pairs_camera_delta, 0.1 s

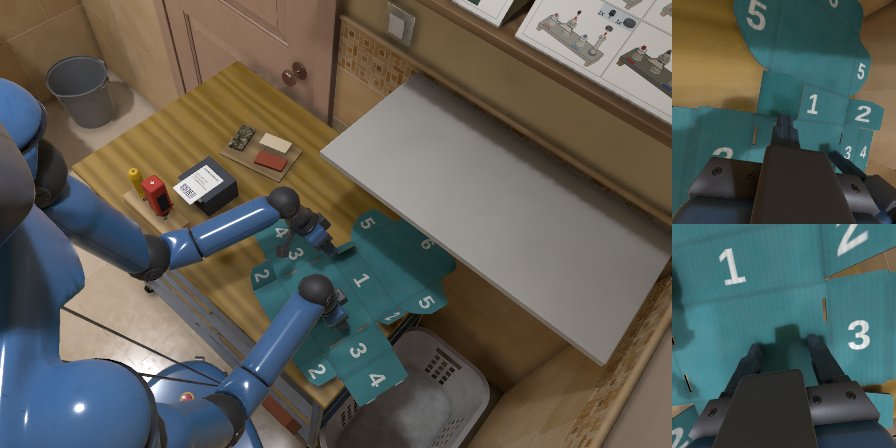R -2 227 1300, 17 38 91, 55 73 -41, 66. L -13 69 1349, 48 53 70, 51 47 -72, 0. Base. Camera 1241, 7 -52 -85

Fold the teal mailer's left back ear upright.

R: position x=-1 y=+7 z=+10 rotation rx=-0.2 ry=-0.3 rz=+0.2 | L: position x=-47 y=-16 z=-1 rotation rx=-1.5 ry=-1.0 rz=+1.7 grip=+1 | base forward=+0 left=+0 turn_left=+0.0
